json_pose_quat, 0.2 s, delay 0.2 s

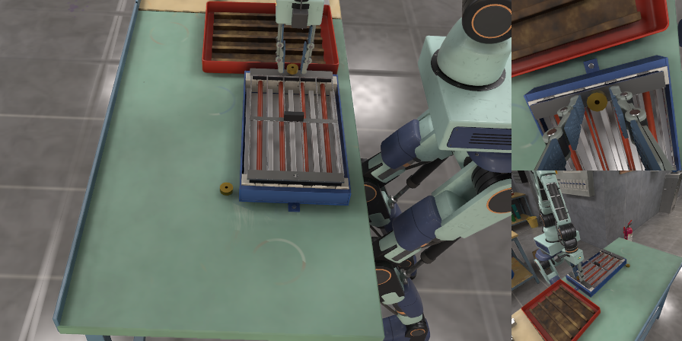R 379 -106 80, 0 0 -100, -100 -1 0, 38. Base. Camera 476 982 941, -2 -66 -75, -100 -2 4
{"arm": {"position": [0.379, -0.106, 0.080], "rotation": [0.001, -0.709, 0.705, 0.001], "gripper": 0.038}, "base": [0.000, 0.000, 0.000]}

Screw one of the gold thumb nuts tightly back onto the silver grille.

{"arm": {"rotation": [0.002, -0.945, 0.326, 0.000]}}
